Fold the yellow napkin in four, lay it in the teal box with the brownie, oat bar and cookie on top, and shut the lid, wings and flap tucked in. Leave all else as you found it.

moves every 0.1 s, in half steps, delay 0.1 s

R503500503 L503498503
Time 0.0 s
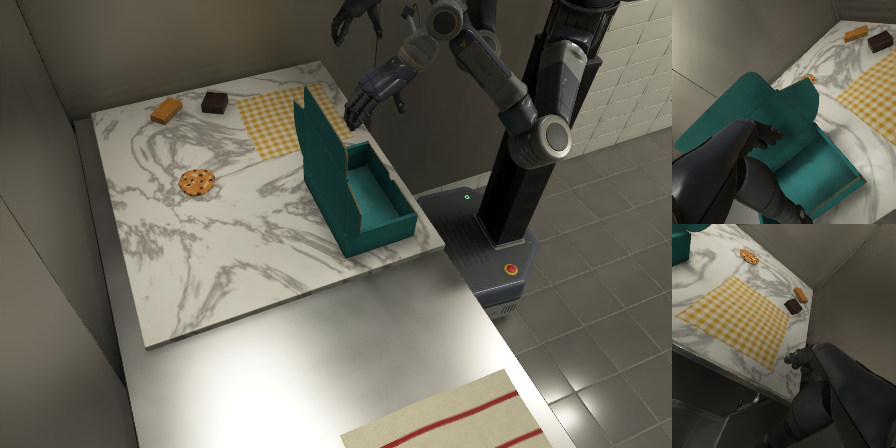C551 R517712579500600500404500471096t515488623i521606624m504606625r487607622l472604602e592706556 L522692475500600500596500529096t515512623i521394624m504394625r487393622l472396602e601685448

L502502510500504500500
L503514534499516501500
R500498503 L505532575497536506500
L514546617499554510500
L527548650500566514500
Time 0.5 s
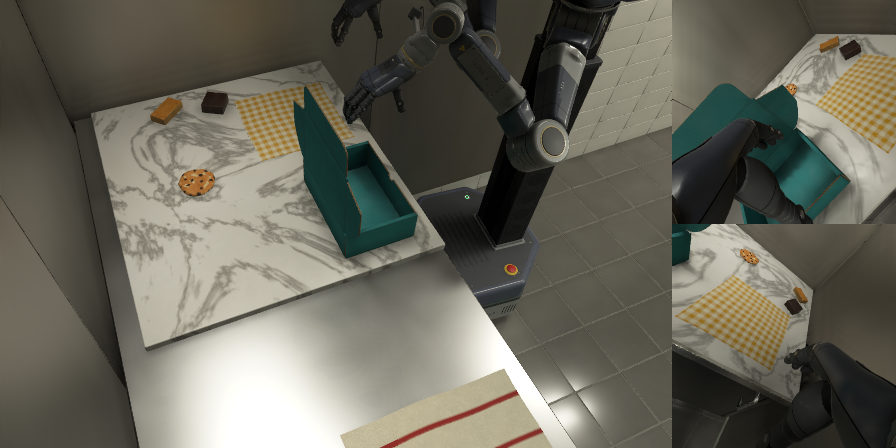C551 R517712579500600500404500471096t515488623i521606624m504606625r487607622l472604602e592706555 L523698490496600500600504504096t515512623i521394624m504394625r487393622l472396602e602692451

L543538662503570517500
L551522651506564520500
L550510621507550518500
L535502576507532513500
R501500501 L515498531503514506500
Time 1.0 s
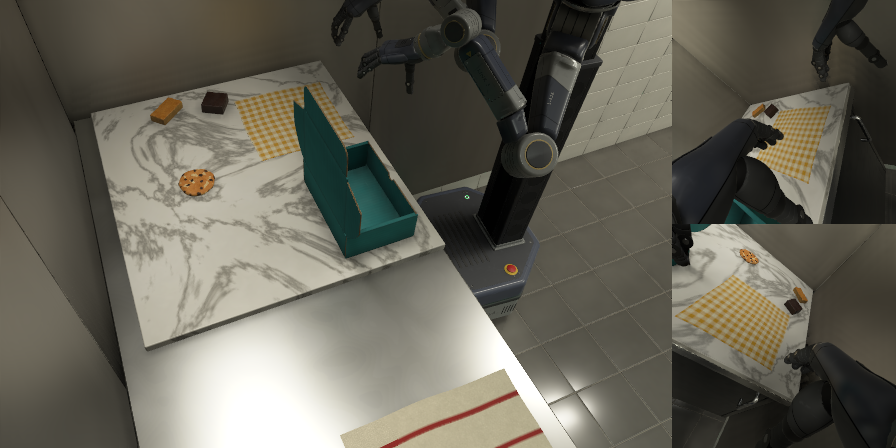C551 R518712579500600500404500471096t515488623i521606624m504606625r487607622l472604602e592706555 L533704524483598508588519456096t515512623i521394624m504394625r487393622l472396602e604705459

L503498506
hold
hold
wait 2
L503498503
hold
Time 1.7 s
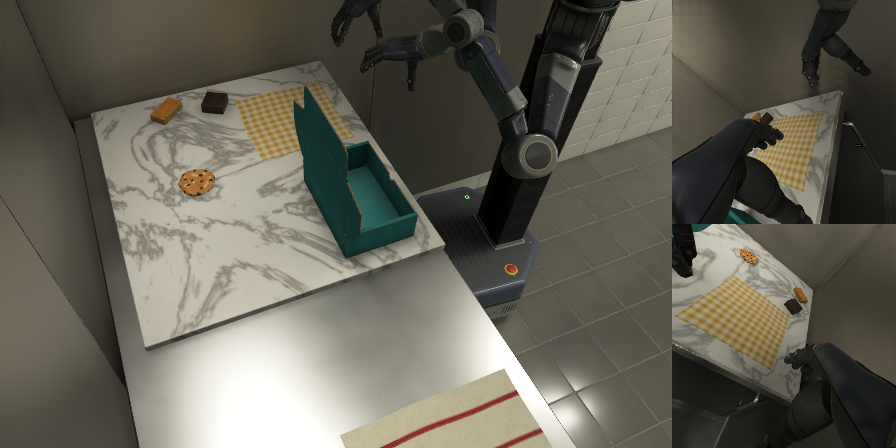C551 R518712579500600500404500471096t515488623i521606624m504606625r487607622l472604602e592706555 L534704526482598510586521454096t515512623i521394624m504394625r487393622l472396602e604706460

L501498504
hold
hold
hold
B503505502
B508515506
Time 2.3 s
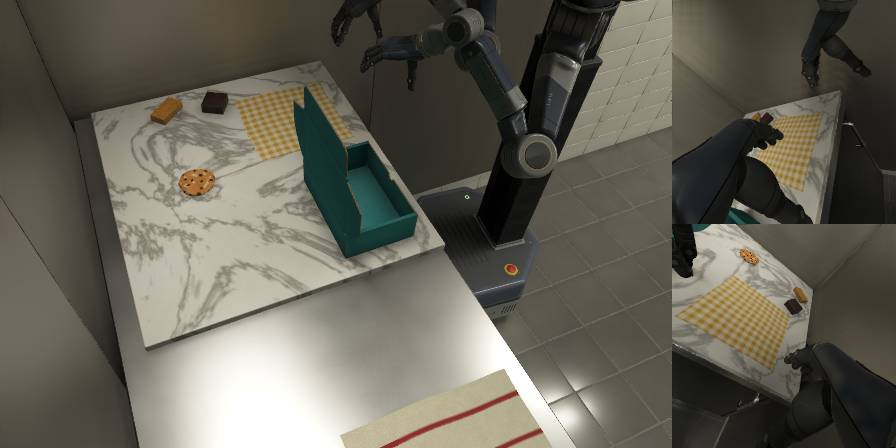C551 R517712579500600500404500471096t515488623i521606624m504606625r487607622l472604602e592706555 L534704526482598509586520454096t515512623i521394624m504394625r487393622l472396602e604706460

B514527510
B520538514
L503502486503500500500 B525546517
B527551520
B528554521
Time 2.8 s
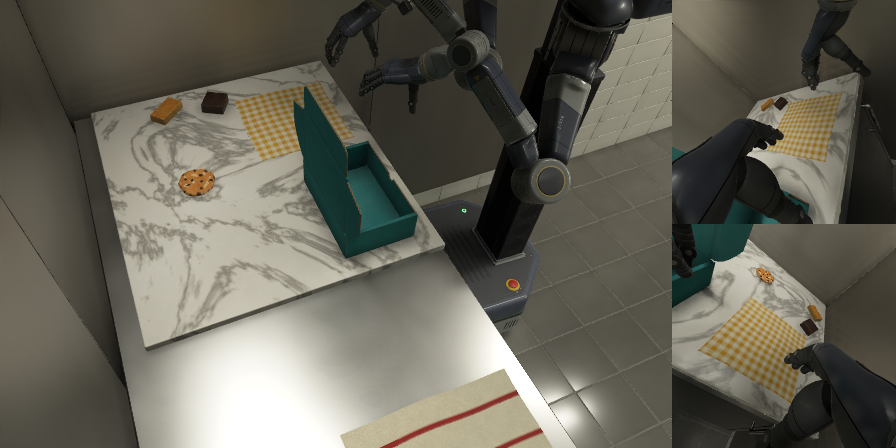C551 R513712552500600500406500466096t515488623i521606624m504606625r487607622l472604602e590706536 L532704500481598509589521458096t515512623i521394624m504394625r487393622l472396602e606706441

B528554520
B527551519
B524546518
B520539515
B515530511
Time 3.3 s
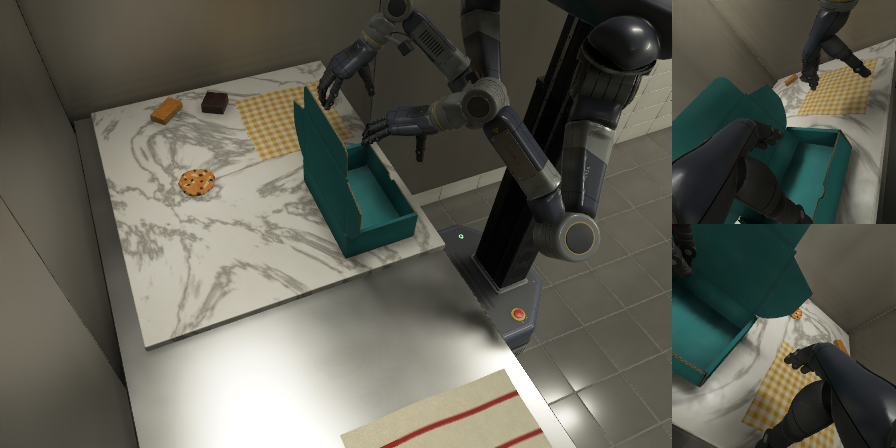C551 R510712511500600501409500459096t515488623i521606624m504606625r487607622l472604602e587706501 L533704461481598508591521465096t515512623i521394624m504394625r487393622l472396602e610706407

B510519507
hold
hold
hold
hold
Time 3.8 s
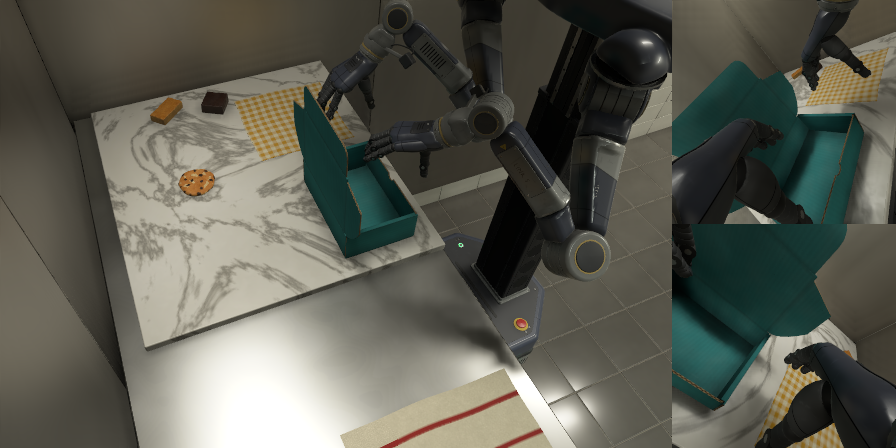C551 R509712503500600500409500458096t515488623i521606624m504606625r487607622l472604602e586706490 L533704453481598507592521467096t515512623i521394624m504394625r487393622l472396602e611706397

hold
hold
hold
hold
hold
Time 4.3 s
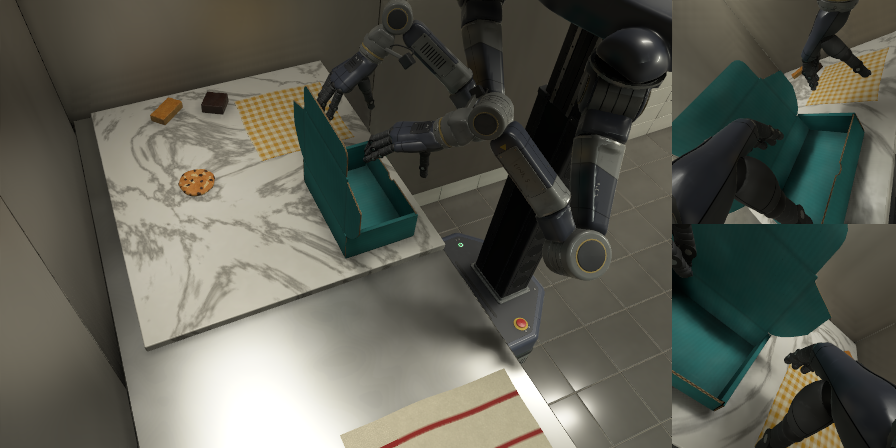C551 R509712502500600500409500458096t515488623i521606624m504606625r487607622l472604602e587706490 L533704452481598507592521467096t515512623i521394624m504394625r487393622l472396602e612706397

hold
R500498503
R497494500499502501500
R494488500497504503500e493502502
R493484502496504504500e487506504
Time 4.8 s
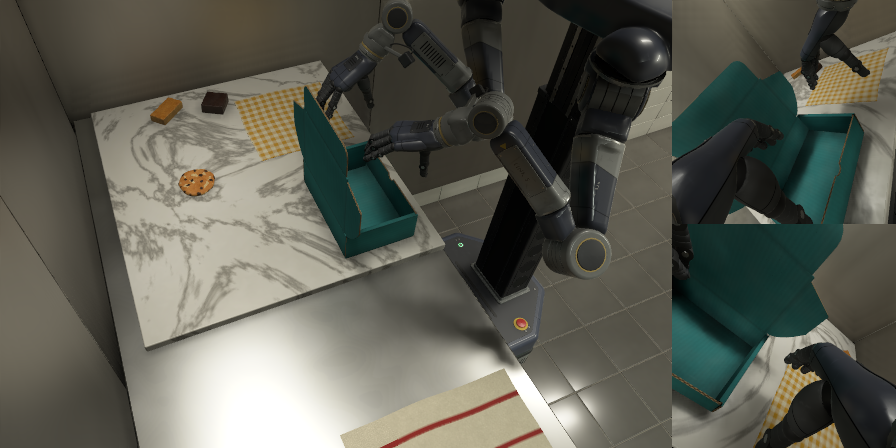C551 R509711502499600500409499459096t515488623i521606624m504606625r487607622l472604602e586706490 L533704453481598507592521467096t515512623i521394624m504394625r487393622l472396602e612706397

R492478503494506506500e484506504
R489472503494508509500e483506503
R486468503493508510500e480506506
R484464502492510511500e476508507
R484458502489510511500e472510509
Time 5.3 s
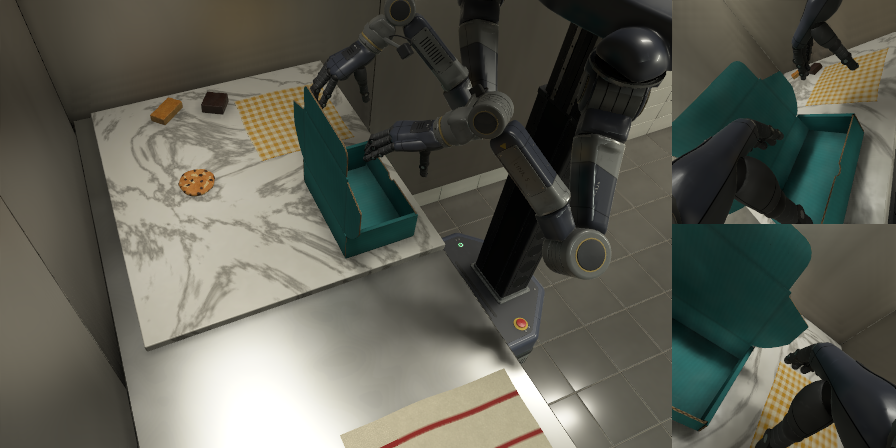C551 R505704502492600494407491465096t515488623i521606624m504606625r487607622l472604602e582707491 L533704453481598507592521467096t515512623i521394624m504394625r487393622l472396602e612706397

R484454502487510513500e469510512
R484450502487512516500e469510515
R487448502487512516500e468512516
R490446499486510514500e463512517
R491446497485510516500e462512522
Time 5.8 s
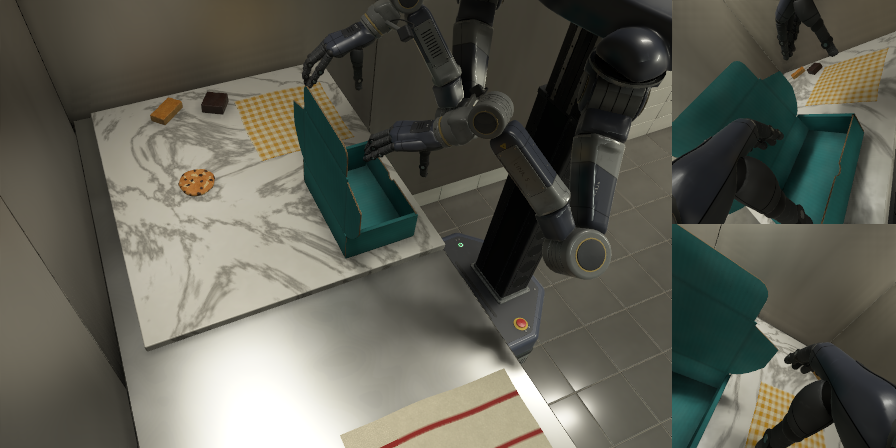C551 R500691501478596485406475477096t515488623i521606624m504606625r487607622l472604602e574710494 L533704453481598507592521467096t515512623i521394624m504394625r487393622l472396602e612706397

R496446496486510517500e462514525
R500448494485508516500e461514526
R504450493485506516500e459514530
R508454491485506516500e461514534
R511458489486504514500e461514537
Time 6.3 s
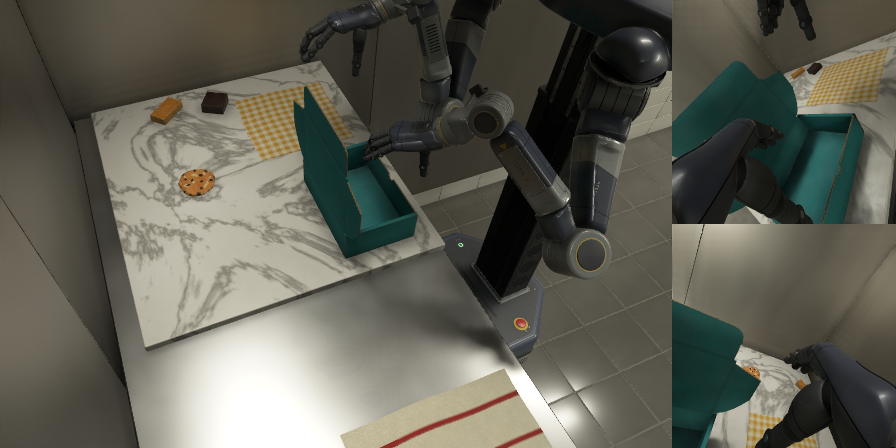C551 R499676499462589474410458490096t515488623i521606624m504606625r487607622l472604602e563714501 L533704453481598507592521467096t515512623i521394624m504394625r487393622l472396602e612706397

R514464486486502511500e461512540
R518472484486502511500e464512543
R521480481487500510500e467514546
R520484477490496507500e462508547
R510488473494492506500e457504553
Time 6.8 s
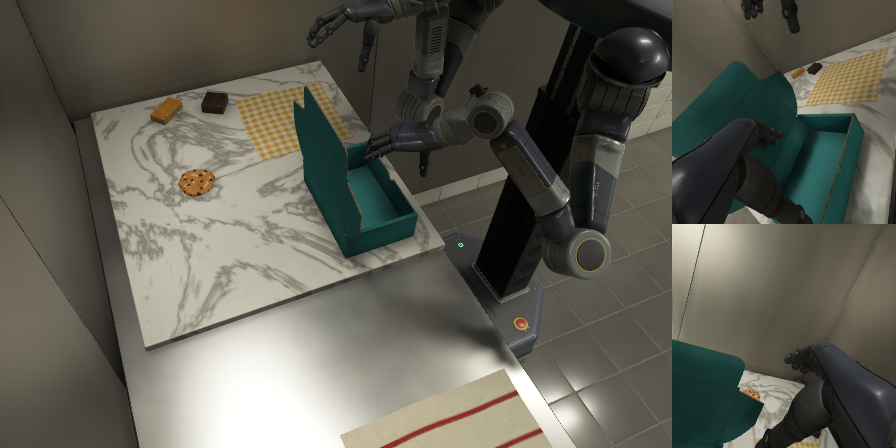C551 R503668493452580465415448497096t515488623i521606624m504606625r487607622l472604602e553717512 L533704453481598507592521467096t515512623i521394624m504394625r487393622l472396602e612706397

R498494467502488507500e451500559
R485500466507486507500e448494561
R483506466510484504500e448490564
R487510465510478501500e450484568
R497510463511470500500e449476573
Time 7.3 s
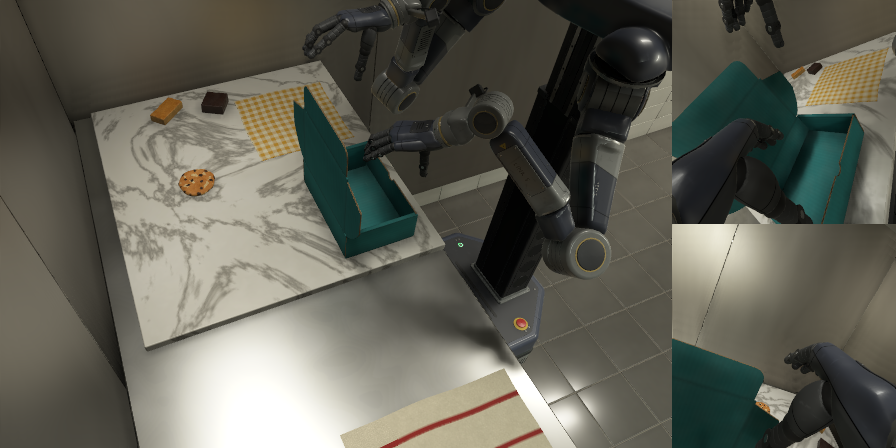C551 R500668483452580463419444484096t515488623i521606624m504606625r487607622l472604602e539716528 L533704453481598507592521467096t515512623i521394624m504394625r487393622l472396602e612706397

R508512466513466498500e450470574
R517518474516464496500e454466576
R520530483517466491500e461462580
R518538496518470487500e469462587
R511540511518474487500e478462591
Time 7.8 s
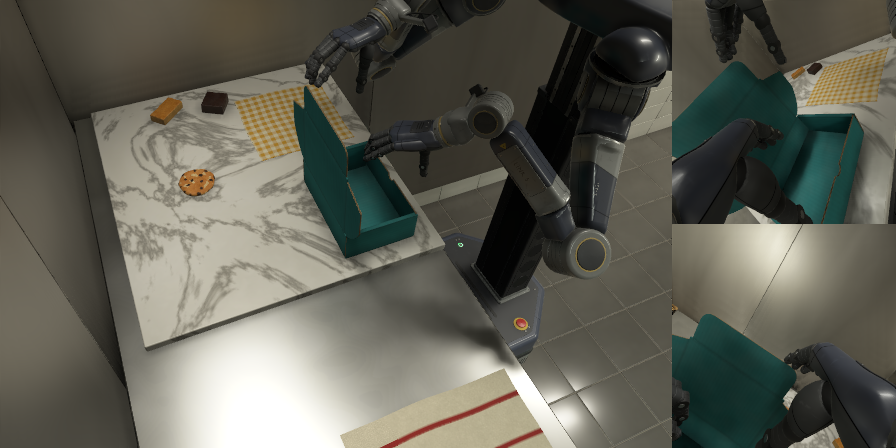C551 R503675476468587463426453452096t515488623i521606624m504606625r487607622l472604602e526707549 L533704453481598507592521467096t515512623i521394624m504394625r487393622l472396602e612706397

R498534528515482493500e490464596
R485528541514488500500e501466596
R478524548513492504500e511468592
R475522551511496506500e518470587
R477524553511498503500e524470582
